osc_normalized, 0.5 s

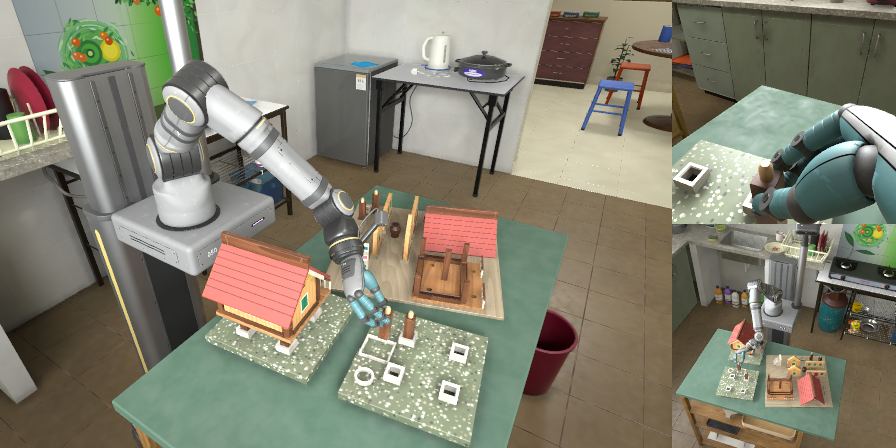R 614 -50 120, 69 12 -71, 16 -99 -1, 12, tips 13 27 106, 18 52 107, 3 52 107. Base. Camera 839 -556 641, -46 72 -52, 84 54 -1

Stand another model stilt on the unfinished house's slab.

[0.151, -0.131, -0.113, 0.000, 0.001, -0.008, 1.00, 0.000, 0.000, 0.000, 0.000, 0.000, 0.000, 0.000, 0.000, 0.000, 0.000, 0.000, 0.000]
